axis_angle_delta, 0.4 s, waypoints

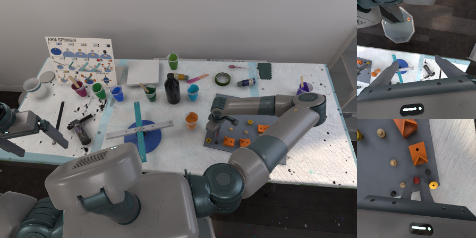R 455 -359 24, 0 0 -100, -63 78 0, 21. L 303 275 485, 0 0 -100, 0 100 0, 128. Base. Camera -55 -139 1098, 51 -3 -86, -18 -98 -7

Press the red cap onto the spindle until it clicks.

right position: 0.5 2.2 12.5; gripper: 0.0
left position: 0.0 0.0 0.0; rotation: -0.04 -0.97 -0.23 0.1
base: 0.0 0.0 0.0
